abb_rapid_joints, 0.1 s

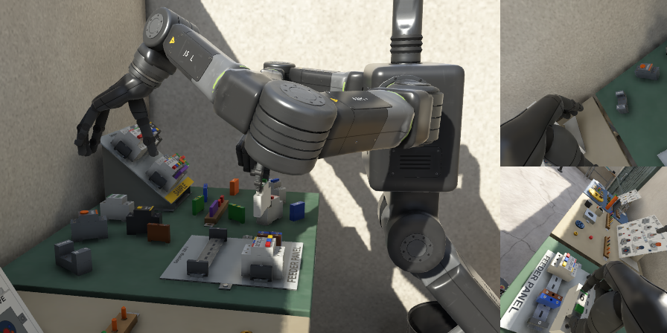R joints 97 30 -94 126 83 -51 16, 305 38 165, 0 -1 -100, 13 99 -1, 26, tips 15 18 124, 15 73 125, 6 45 63, -10 42 56, -22 42 50. L joints 94 59 -69 103 71 -85 41, 524 295 284, 0 0 -100, -100 0 0, 96, tips 15 12 123, 21 -106 124, 4 -106 125, -13 -107 122, -28 -104 102. Torso joints 294. Base. Camera 160 1099 458, 16 -96 -23, -99 -16 1
T_ROB_R: MoveAbsJ [97.5,30.1,-93.8,125.6,83.4,-50.7,16.2], vmax, fine, tool0;
T_ROB_R: g_MoveTo 25.6;
T_ROB_R: Set_thumb [15.3,18.5,124.1];
T_ROB_R: Set_index [14.9,73.1,125.2];
T_ROB_R: Set_middle [6.4,45.1,62.5];
T_ROB_R: Set_ring [-9.6,42.1,55.9];
T_ROB_R: Set_little [-21.8,41.8,50.5];
T_ROB_L: MoveAbsJ [93.8,58.8,-68.6,102.6,70.7,-84.7,41.4], vmax, fine, tool0;
T_ROB_L: g_MoveTo 96.0;
T_ROB_L: Set_thumb [15.1,12.0,123.1];
T_ROB_L: Set_index [21.1,-105.7,124.2];
T_ROB_L: Set_middle [4.0,-106.2,125.3];
T_ROB_L: Set_ring [-12.5,-106.9,121.5];
T_ROB_L: Set_little [-28.1,-104.4,102.2];
Set_torso [293.8];
Set_base [0.0,0.0,0.0];

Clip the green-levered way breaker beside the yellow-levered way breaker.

T_ROB_R: MoveAbsJ [98.8,25.2,-93.8,129.6,67.9,-57.3,46.5], vmax, fine, tool0;
T_ROB_R: g_MoveTo 10.6;
T_ROB_R: Set_thumb [16.2,33.0,121.4];
T_ROB_R: Set_index [17.2,58.2,122.2];
T_ROB_R: Set_middle [6.4,45.1,62.4];
T_ROB_R: Set_ring [-9.7,42.2,55.8];
T_ROB_R: Set_little [-21.2,41.0,51.0];
